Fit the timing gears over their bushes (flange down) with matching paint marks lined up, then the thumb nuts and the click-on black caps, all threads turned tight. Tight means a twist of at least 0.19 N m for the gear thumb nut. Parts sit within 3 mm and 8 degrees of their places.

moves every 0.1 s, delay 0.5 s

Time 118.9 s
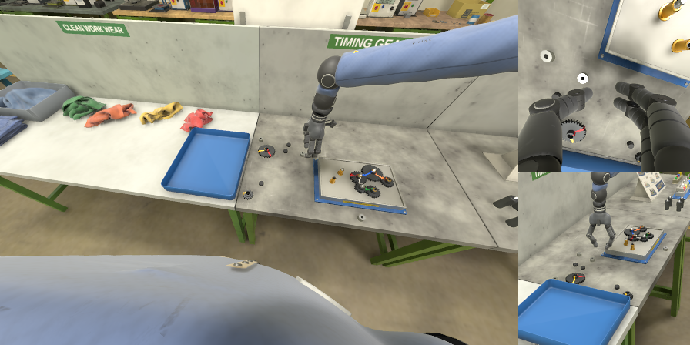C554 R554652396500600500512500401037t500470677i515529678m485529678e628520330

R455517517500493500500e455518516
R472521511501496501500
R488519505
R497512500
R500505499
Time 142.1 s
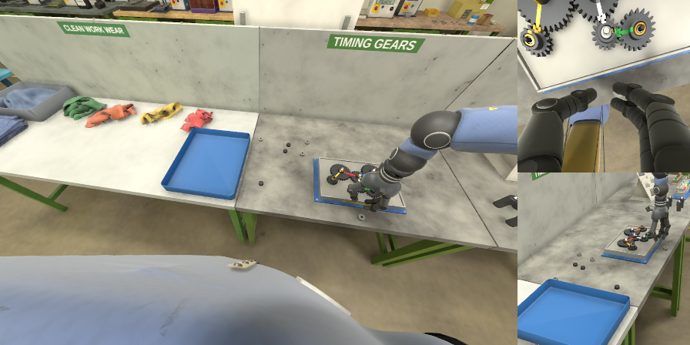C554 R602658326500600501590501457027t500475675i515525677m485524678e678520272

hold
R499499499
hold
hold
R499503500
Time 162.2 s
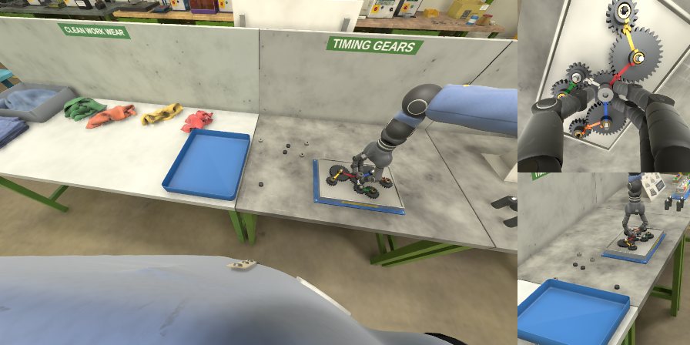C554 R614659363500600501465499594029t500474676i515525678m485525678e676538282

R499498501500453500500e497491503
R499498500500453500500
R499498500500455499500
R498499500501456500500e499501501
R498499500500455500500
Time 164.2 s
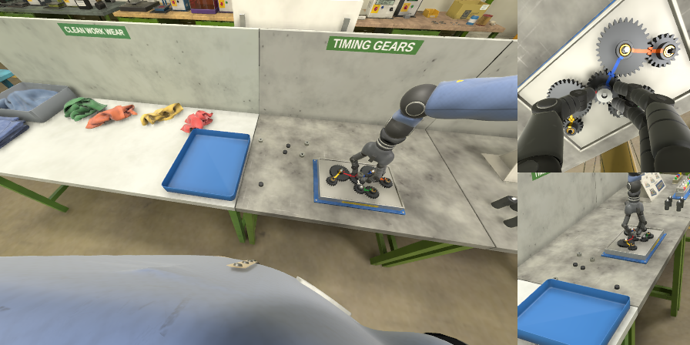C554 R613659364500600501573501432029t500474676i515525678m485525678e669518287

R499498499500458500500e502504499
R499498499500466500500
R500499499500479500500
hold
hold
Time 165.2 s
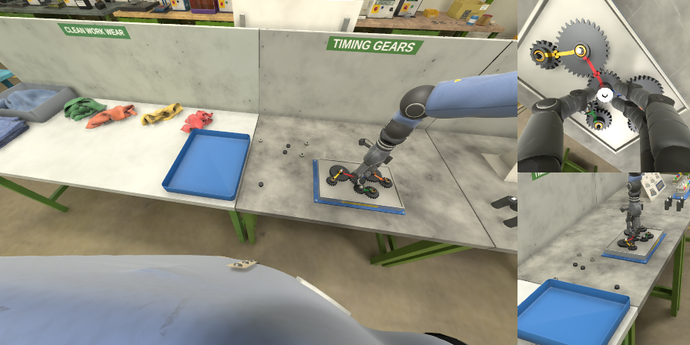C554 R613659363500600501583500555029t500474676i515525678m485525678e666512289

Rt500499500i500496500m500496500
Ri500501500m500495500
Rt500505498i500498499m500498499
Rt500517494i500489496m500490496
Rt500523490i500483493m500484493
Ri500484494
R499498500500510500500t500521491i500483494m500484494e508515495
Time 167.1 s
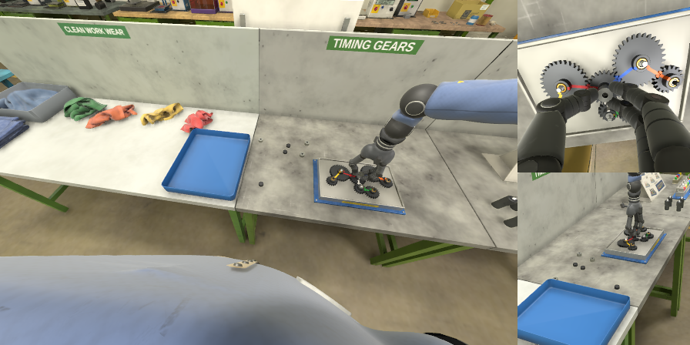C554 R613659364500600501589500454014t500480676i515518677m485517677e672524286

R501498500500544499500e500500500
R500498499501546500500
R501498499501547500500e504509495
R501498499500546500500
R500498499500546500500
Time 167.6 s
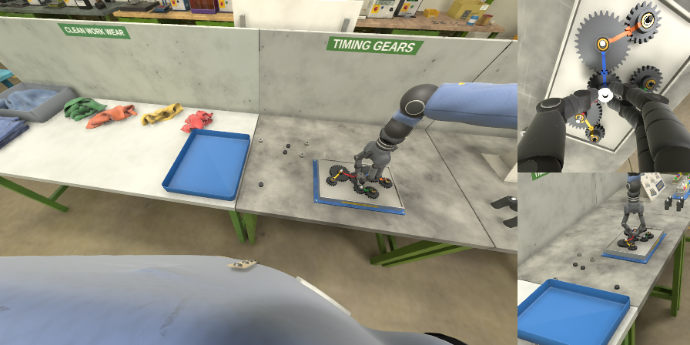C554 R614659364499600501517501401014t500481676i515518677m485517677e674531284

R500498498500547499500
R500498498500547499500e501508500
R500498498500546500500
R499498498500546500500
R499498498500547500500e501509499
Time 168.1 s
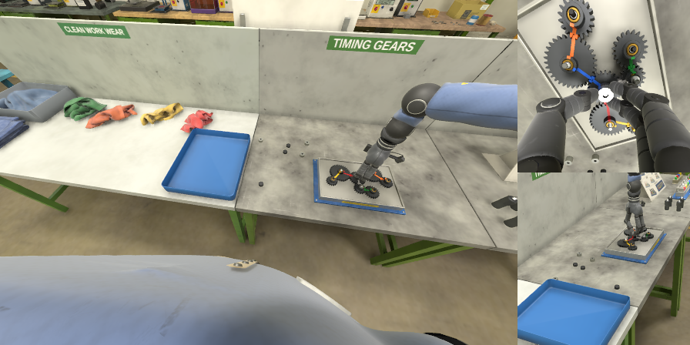C554 R614659364500600501435501424014t500481675i515518677m485517677e675532283

R499498498500547500500
R499498498500547499500t500528486i500477490m500478490
R498498498500546499500e501508499
R498498498500547500500
R498498499500547500500e502507498
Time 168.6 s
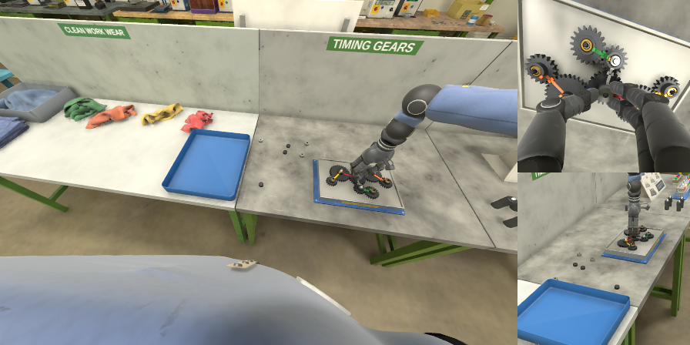C554 R615660364500600501400500503014t500481675i515518677m485517677e676539282

R498498499500546500500
R498498499500547500500
R497498499500547500500e499508499
R498498500499546499500e500501502
R499498500499540500500i500480491m500475489e498488503
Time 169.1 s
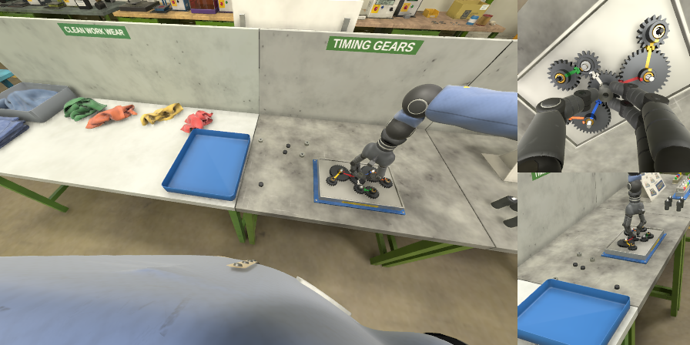C554 R614659363500600501440499580014t500481675i515518677m485517677e677542280

R500499500500531500500e498482502
R501498499500518499500i500485493
hold
R503498498500502500500i500487494m500471488
hold
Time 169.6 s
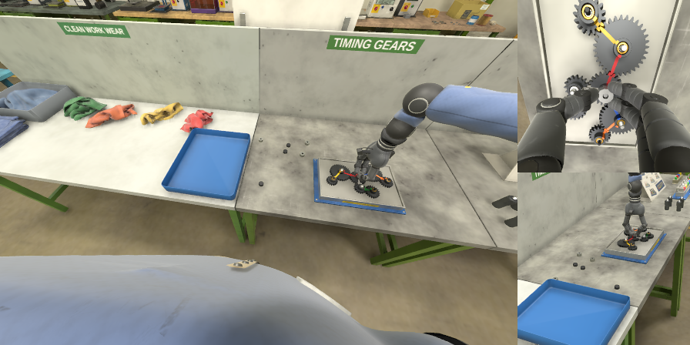C554 R614659363500600501523499597014t500481675i515516677m485519677e678545280

Rt500520491i500491495m500479492
Rt500506498i500497499m500494498e501495498
Rt500499500i500501500m500501500
Rt500498500i500502500m500502500e500495500
Rt500497500i500504500m500503500
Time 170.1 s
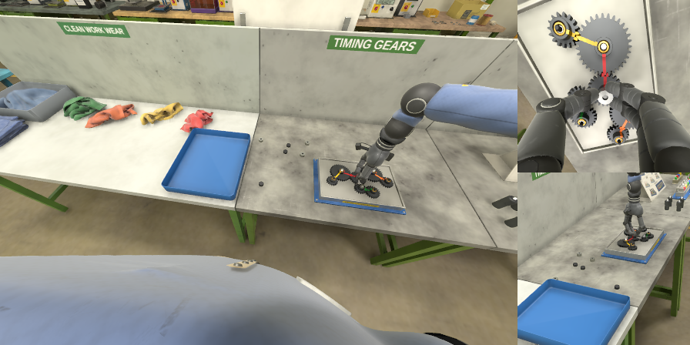C554 R613658363500600501549499587013t500481675i515512676m485521678e677540282

Rt500496500i500506500m500504500
R501498497t500495500i500511500
Rt500495500i500511500m500502500
Rt500498501i500510501
Ri500504501
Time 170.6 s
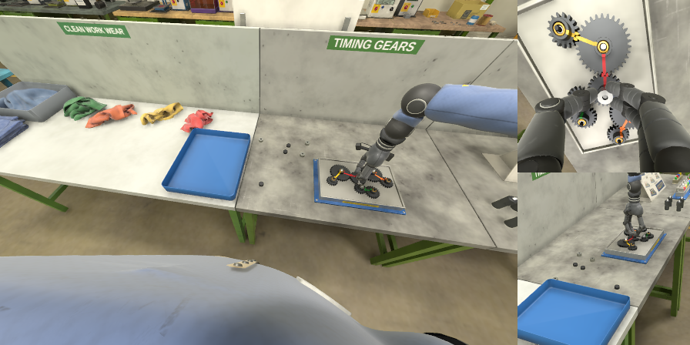C554 R613659363500600501550499587017t500478676i515512676m485523678e676538282

R497497501i500500501
R494492504i500498500e497491504
R488486508500498500500i500498500e491486512
R477484517500490500500e486487521
R469487524500480500500
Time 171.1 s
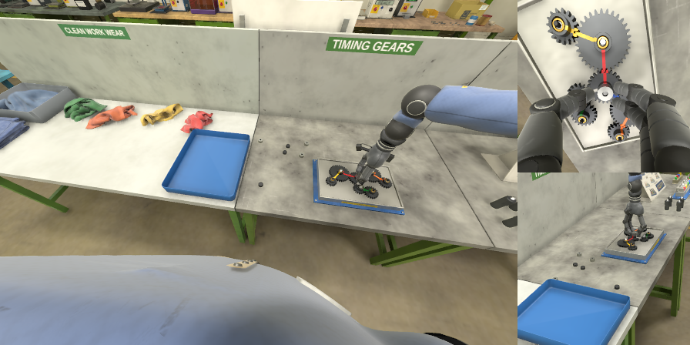C554 R614660363500600501550499586033t500472676i515527677m485526678e676539282

R469492524500472500500
R472494521500466500500
R475495520501464500500e481493524
R475495519501464500500e480490523
R475494519500464500500e479490523
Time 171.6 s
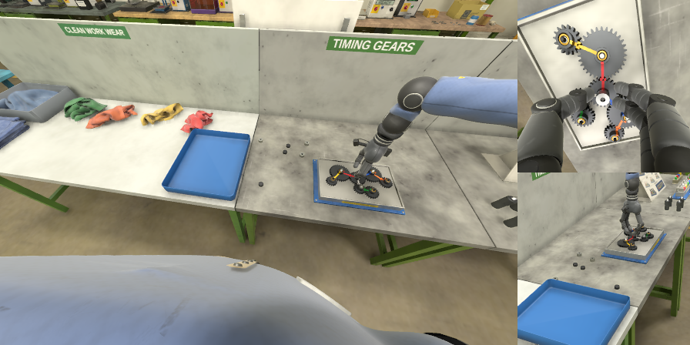C554 R608655368499600501544499590032t500473677i515527678m485526678e672533287

R475494519500464500500e479491522
R474495519501464500500e478492522
R475496519500464500500e477493522
R475495519500465500500e477494521
R475495520501465500500e476492520
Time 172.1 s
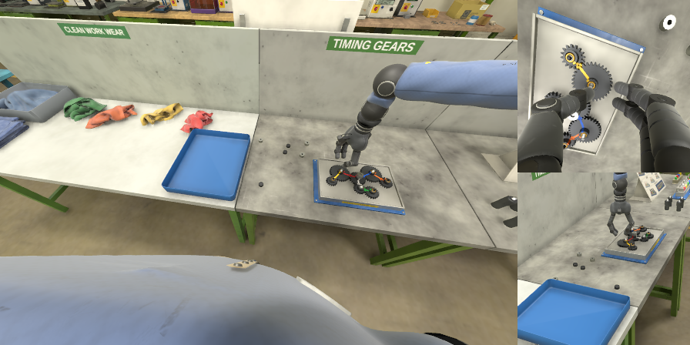C554 R593652379499600501483499599032t500473677i515527678m485526678e661528302

R475495519501464500500e474490520
R475495519500464500500e477499519
R474495519500464500500e476500519
R475497519501464500500e473495519
R475500519501464500500e471494519
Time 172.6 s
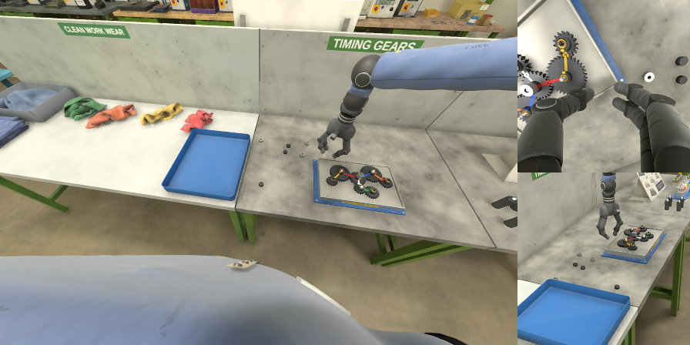C554 R580650390499600500424499565032t500473677i515527678m485526678e648522315

R477506517500465500500e472498518
R480514515501464500500e474502517
R485522511501465500500
R491531506501468500500
R496536502501474500500
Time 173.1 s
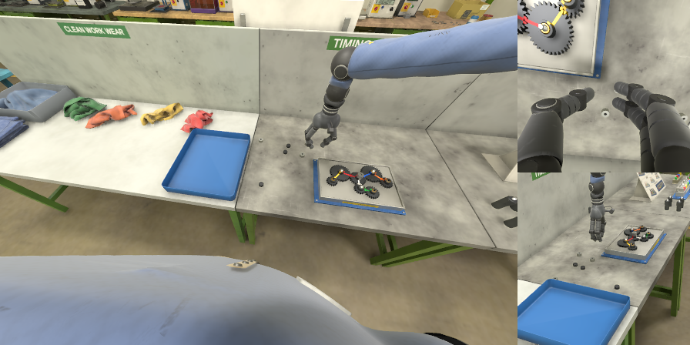C554 R567648401499600500400499501032t500473677i515527678m485526678e633518325

R499531500501485499500
R499521499e495512505
R498510499
R498504499500500500500
R499501499
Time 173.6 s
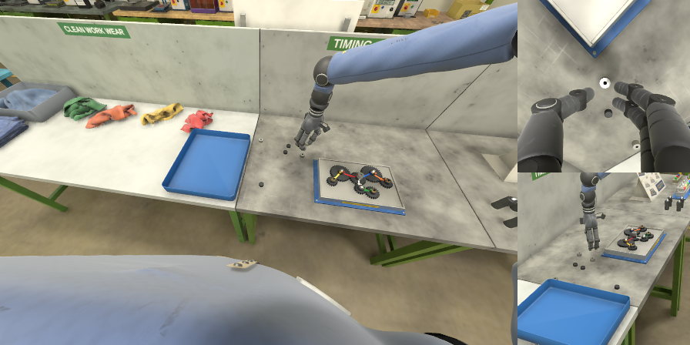C554 R558659408499600500420499439032t500473677i515527678m485526678e620519334

hold
hold
R499499499
R499503499
R499507498
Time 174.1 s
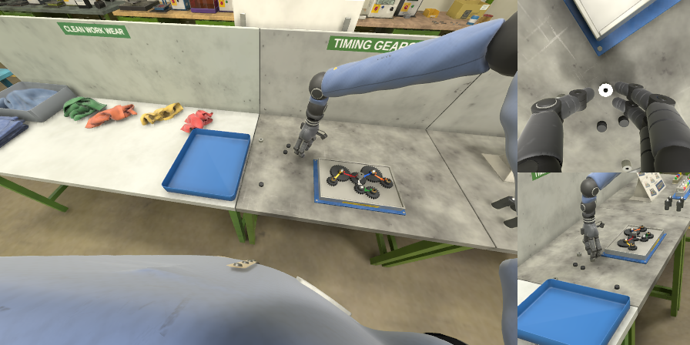C554 R557669409500600501429500429032t500473677i515527678m485526678e617524337

R499508498
R499506499t500505500i500496500m500496500
R499504500t500506500m500495500
R499502500t500506500i500495500m500495500
R499501500t500506500i500495500m500495500
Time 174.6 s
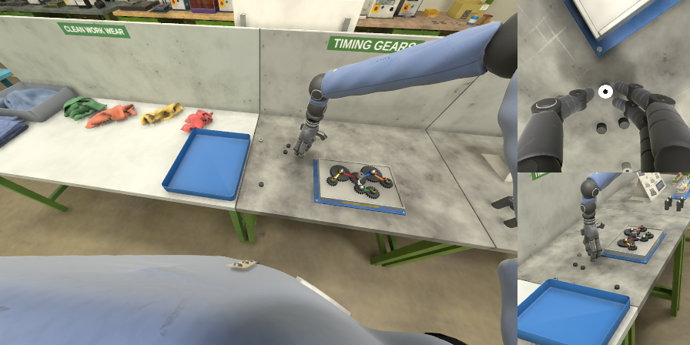C554 R557671408500600500429500429032t500473677i515527678m485526678e617525337

R499500499t500506500i500495500m500495500
Rt500500499i500495500m500500499
Rt500502499i500499500m500498499
Rt500508497i500497499m500494498
Rt500514495i500493497m500490497
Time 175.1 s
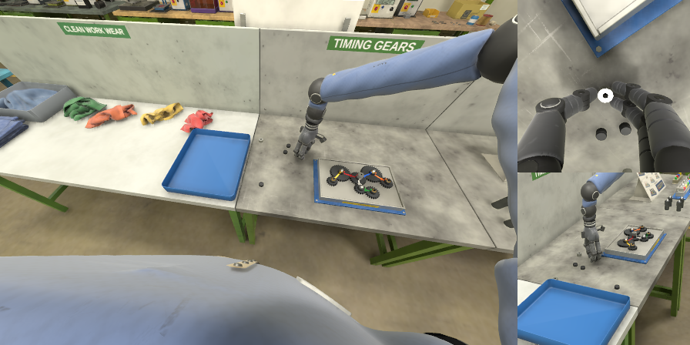C554 R558674408500600500429500429021t500478677i515522678m485522678e617528337

Rt500517494i500490496m500487496
Ri500490496
hold
hold
R499496499
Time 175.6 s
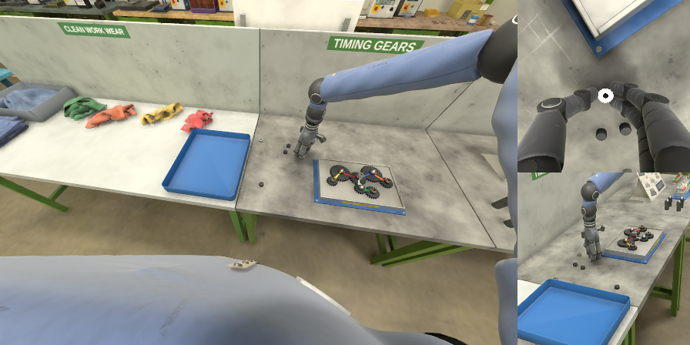C554 R558674408500600501429500429018t500480677i515519678m485521678e617528337

R503489495500499500500
R509482490500495500500
R514478484500484500500
R517477481500472500500e522485484
R516478482500466501500e523487483
R515482484500464501500e520491485
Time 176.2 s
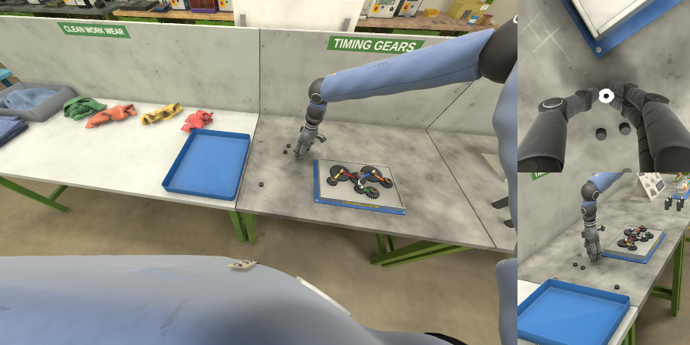C554 R558674408500600500429500429016t500482676i515519678m485521678e617528337

R514484486500463500500e516492487
R514484485500463499500e513488487
R513483484500463499500e516493486
R513483485499463500500e518495485
R514484484499463500500e513489486
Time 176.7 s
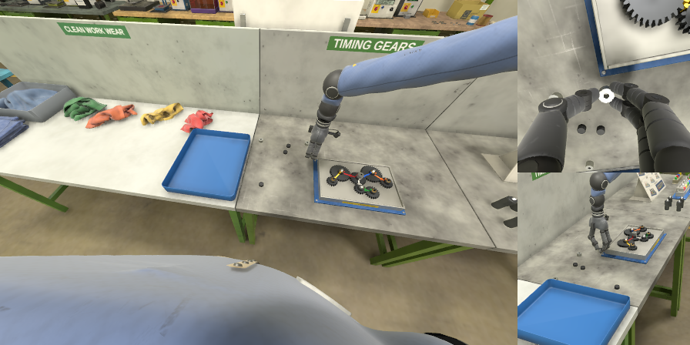C554 R566663400499600501467501406016t500482676i515519678m485521678e627519330

R514484485500463500500e517494484
R513483485500463500500e517495484
R513484484499464500500
R513483485500463499500e514492484
R513483485500463499500e517497483
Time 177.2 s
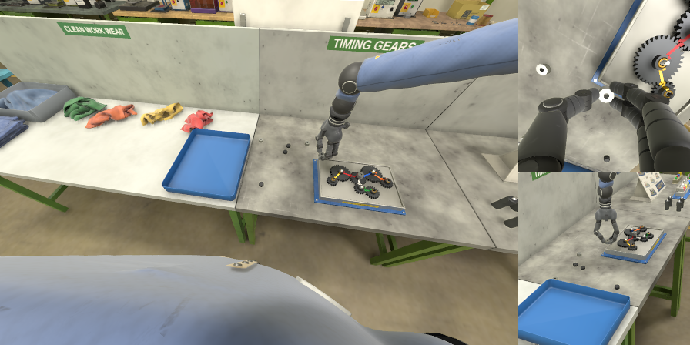C554 R575654391499600501537501407016t500482676i515519678m485521678e637512321

R514484484500463500500e513491483
R514484484499463500500e515495482
R514485484500464499500e517499481
R514489484500464499500e513496483
R514496485500463500500e509493486
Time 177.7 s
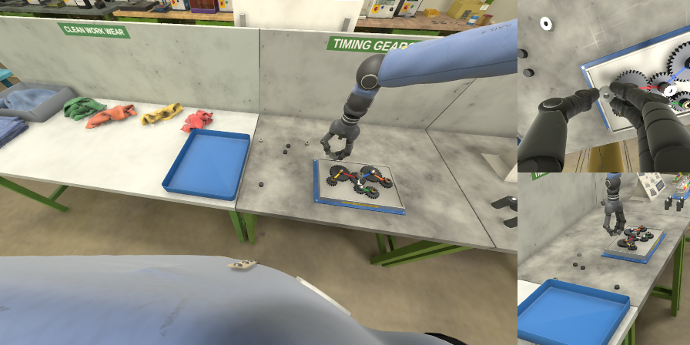C554 R583646383499600501589501453016t500482676i515519678m485521678e645506311

R513506485499463500500
R509520489499465499500
R504530495500470499500
R500528498500482499500
R499521499500493500500
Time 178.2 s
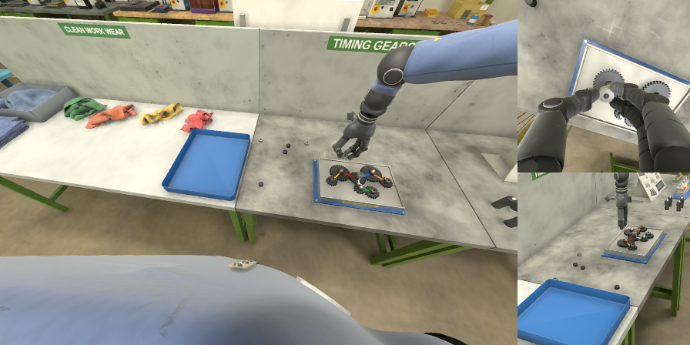C554 R591639375499600502598500522016t500482676i515519678m485521678e653502301

R499511499
R499503499t500514495i500489496m500486496
R499499499
hold
hold
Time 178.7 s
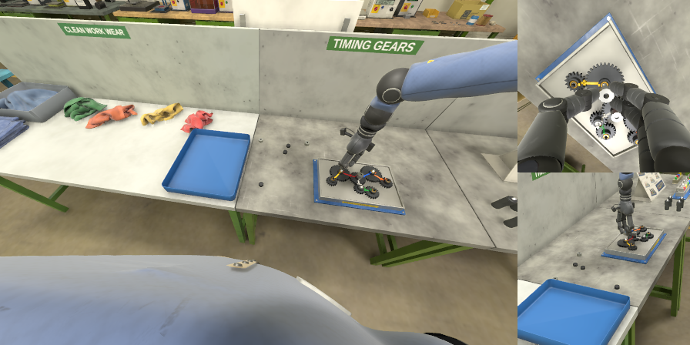C554 R595652371500600501574499567016t500482676i515519678m485521678e654505301

hold
R498500500501501499500t500522490i500483493m500481492
R497501500501502498500t500529485i500477490m500475489
R496502499500503498500t500530485m500474489
R496503499t500530485i500477490
R498505499500501499500m500474489
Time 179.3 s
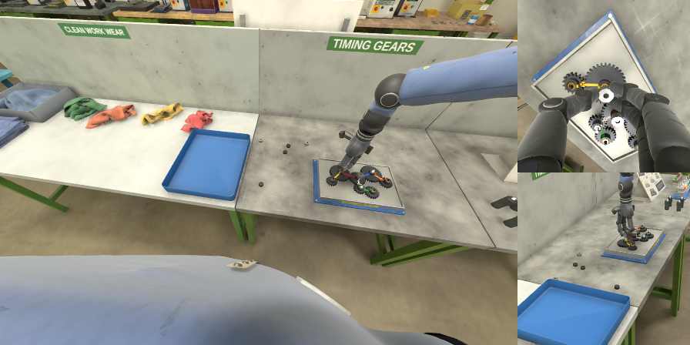C554 R595655371500600501574500567016t500482677i515519678m485521678e655507302

R499506499
R499504499
R499502500500502500500
R499500500500513500500
R499500500500526500500e503509500
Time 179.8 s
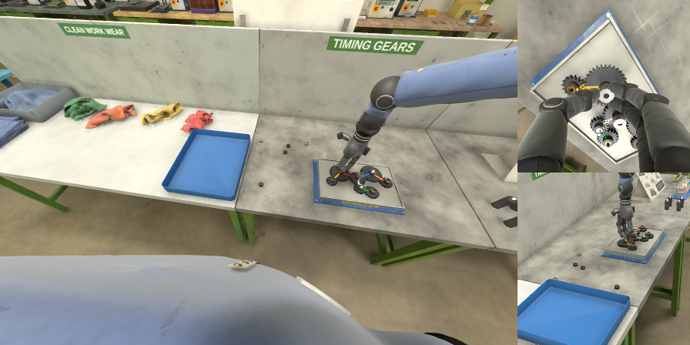C554 R594656371502600501576498564014t500483676i515518677m485520678e654508304

R499500501500538500500
R499500501500546500500
R500500501500549500500e508517498
R500500501500549500500
R500500501500549500500
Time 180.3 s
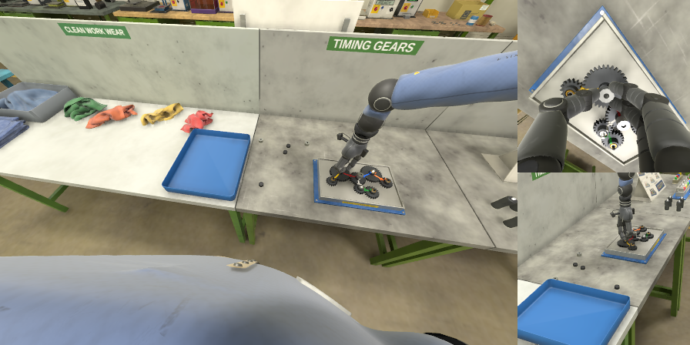C554 R594658372502600501585498553014t500483676i515518677m485520678e654511305

R501500501500550500500e508516496
R501500500501549500500
R501500500501549499500
R501500500500549500500e508516495
R501500499500550500500
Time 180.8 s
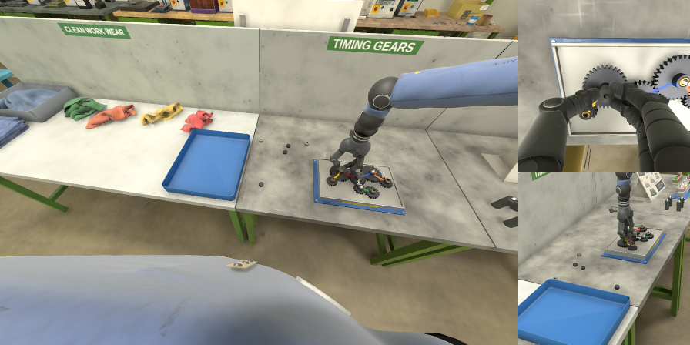C554 R594658372501600499595499470014t500483676i515518677m485520678e657517304

R501500499500550500500
R501500498500549500500e507514494
R501500498500549500500
R501500498500549500500
R501500497500548500500e506513494
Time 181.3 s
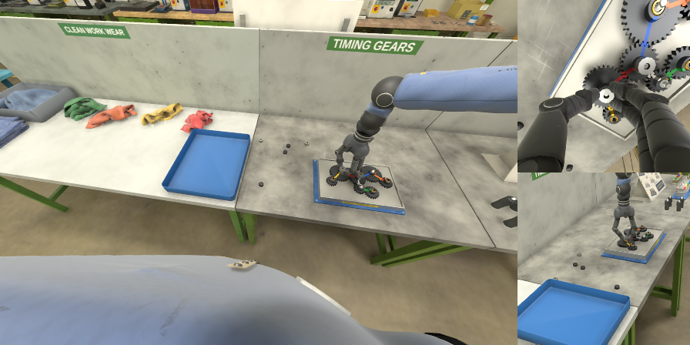C554 R595658373499600499532499405014t500483676i515518677m485520678e661525301

R500500497500547500500
R500500497500547499500
R499500497500547500500
R499500497500547500500e504510496
R499500497500547500500
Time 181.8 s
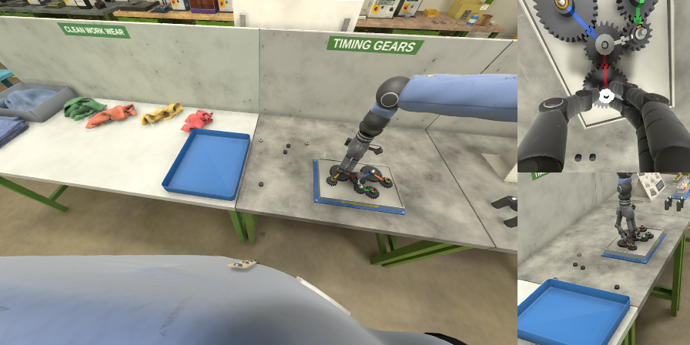C554 R596658373497600500443499418014t500483676i515518677m485520678e666532297

R498500497500547500500
R498500497500547500500
R498500498499547500500e500509501
R497500498499547500500
R497500498500547500500
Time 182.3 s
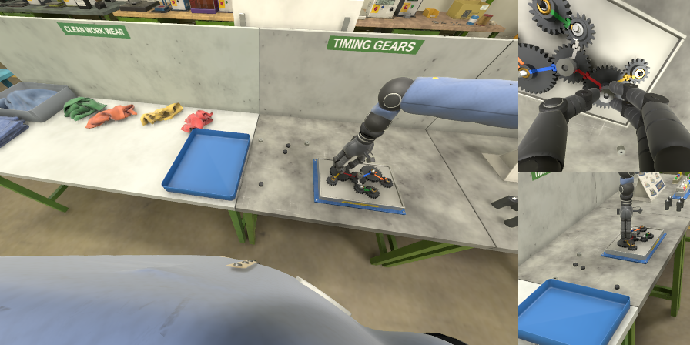C554 R597658372498600503400498493014t500483676i515518677m485520678e668537295

R497500498500547500500e499510501
R497500499500547500500
R497500499500547500500
R497500500500546500500
R497500500500541500500
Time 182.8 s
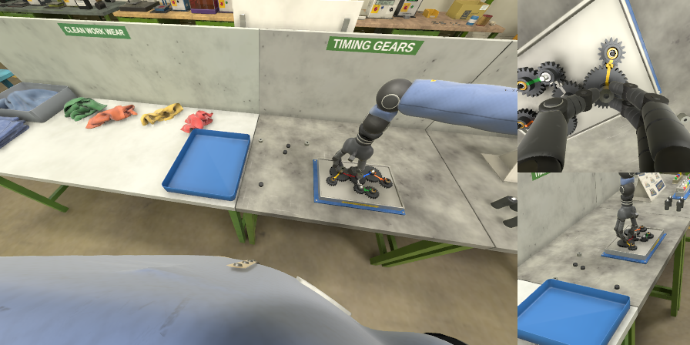C554 R596659371499600503432497573014t500483676i515518677m485520678e669543294

R497499500500535500500
R498499500500522500500
R499499499500509500500
R499499499e492455508
Re492455508
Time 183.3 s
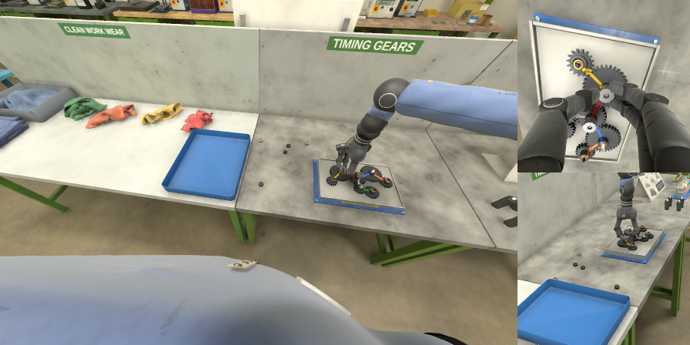C554 R595658371501600503514497599014t500483676i515518677m485520678e669548295

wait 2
Rt500526487i500479491m500476490
Rt500512495i500490496m500489496
Rt500499500i500501500m500500501e499494502
Rt500498500i500502500m500502500e498491502
Rt500498500i500502500m500503500e498494501
Rt500497500i500503500m500503500e499497501
Rt500493500i500505500m500504500e499497501
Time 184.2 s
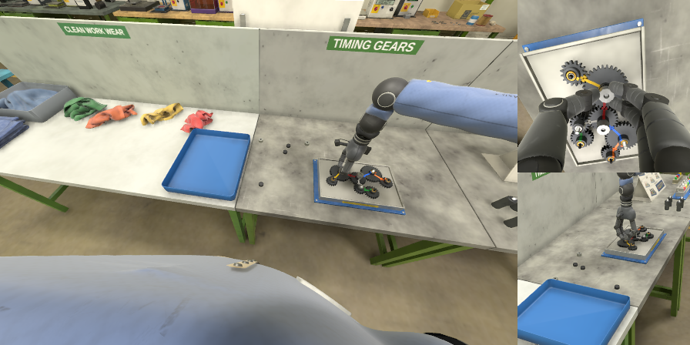C554 R595658371501600502540497591014t500483676i515518677m485520678e668550295

Rt500494500i500506500e499497501
Ri500503500m500500499e499497501
Rt500499500i500500501e499497501
Ri500499500m500499500e499497501
R500498500499494500500i500499500e500485501
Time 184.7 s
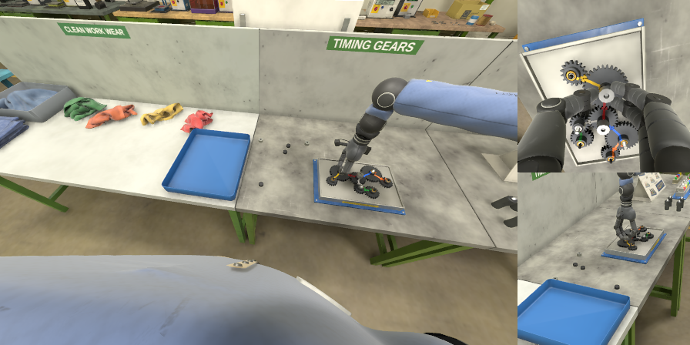C554 R595658371502600502540497592021t500479677i515521678m485524679e668549296

R501498501499486501500e498472502
R501498501499474501500e498475501
R501499499499461501500
R501498499499454500500e498491501
R501497500500452500500
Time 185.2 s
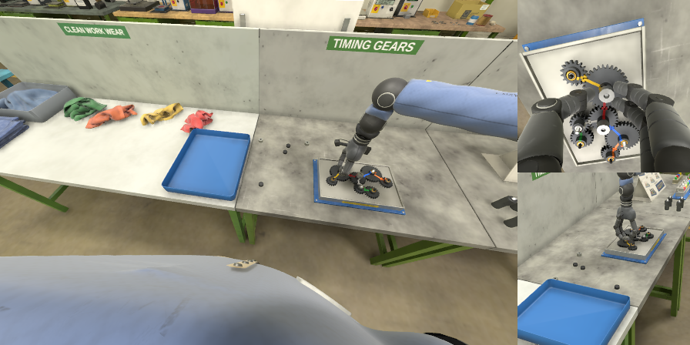C554 R595659371501600502539498592030t500473677i515525678m485525678e668549296

R500499500500452500500e498490501
R499499500500453500500
R499498500500453500500
R499499500500452500500e497490502
R499499501500452500500
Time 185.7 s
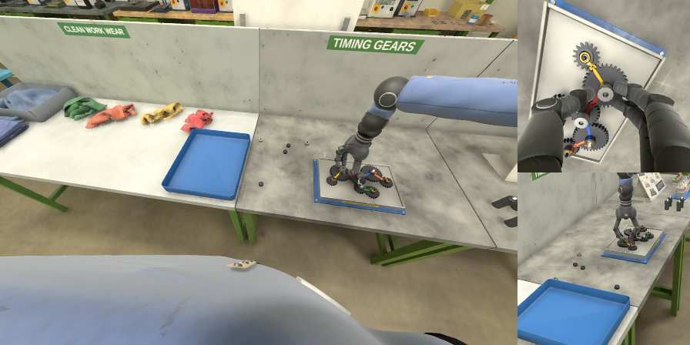C554 R596658371500600501474499597030t500473677i515525678m485525678e666537297

R499498501500453500500
R499498500500453500500e497492502
R499498501500453500500
R499499500500455499500e499500502
R498499500500457500500
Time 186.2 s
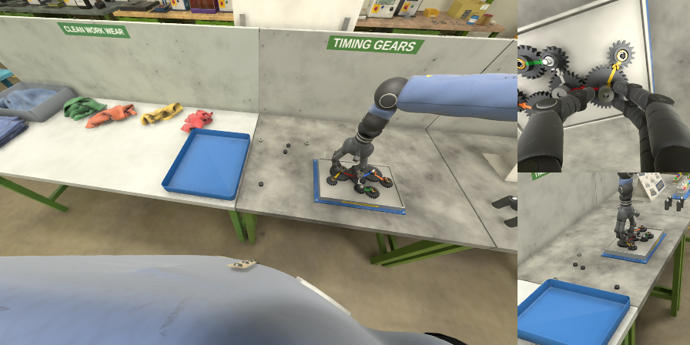C554 R596658372500600501408499539030t500473677i515525678m485525678e665531298

R498499500500456500500e497494502
R498499500500454500500
R497498500500453500500
R497498500500453500500e495488503
R498499499500452500500
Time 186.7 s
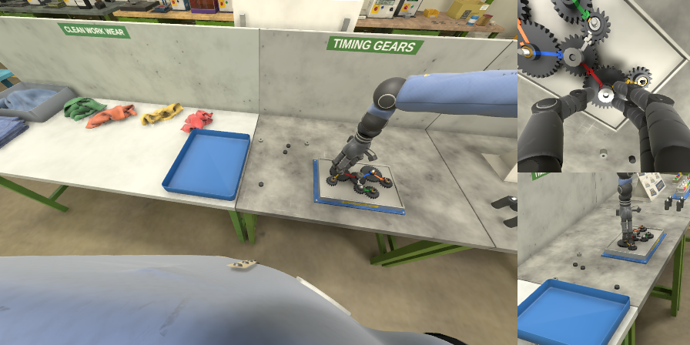C554 R596659372500600501412500453030t500473677i515525678m485525678e663527299

R498498500501452500500
R497498500500452500500e495490503
R498499499500453500500e493487504
R498498499500452500500
R499498498500452500500
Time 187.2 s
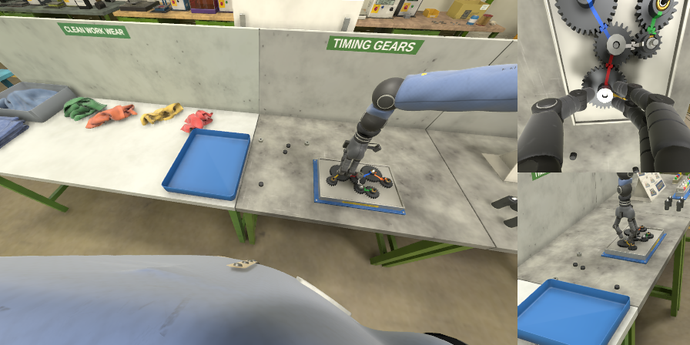C554 R596659372500600501481501402030t500473677i515525678m485525678e661522301

R498498499500453500500e493488503
R498499499500453500500
R498499498500453500500
R499498498500452500500e492487503
R499498498500452500500
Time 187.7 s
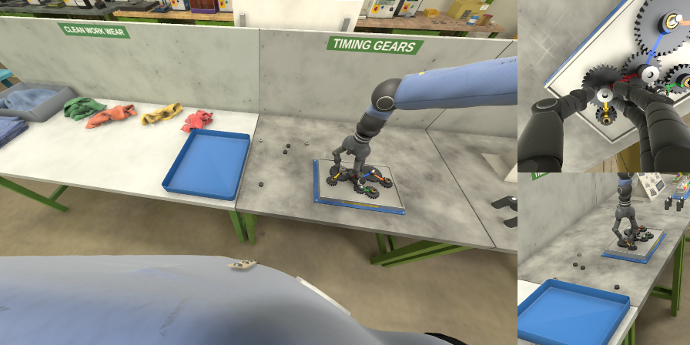C554 R595659372500600501566501425030t500473677i515525678m485525678e657515303

R499498498500452500500
R499499498500456500500e499498501
R499499498500463500500e509512497
R500498499500475500500
R500499499500489500500e505508498
